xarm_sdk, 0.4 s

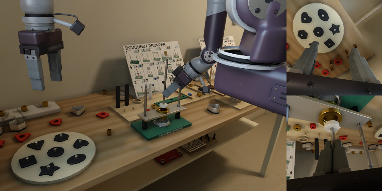R 435 35 157, 55 33 -76, -51 86 0, 7. L 406 480 296, 0 1 -100, -64 77 0, 61. Base. Camera -150 608 480, 73 -57 -38, -60 -80 3
right.set_servo_cartesian([435.4, 34.6, 157.2, 179.9, 40.2, -149.3])
right.set_gripper_position(62)
left.set_servo_cartesian([406.5, 480.1, 295.9, 179.9, 0.4, -140.4])
left.set_gripper_position(550)
base.move(0.0, 0.0, 0.0)

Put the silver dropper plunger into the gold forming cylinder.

right.set_servo_cartesian([434.9, 33.9, 151.6, 180.0, 40.3, -149.3])
right.set_gripper_position(50)
left.set_servo_cartesian([405.5, 480.0, 296.3, 179.9, 0.4, -140.4])
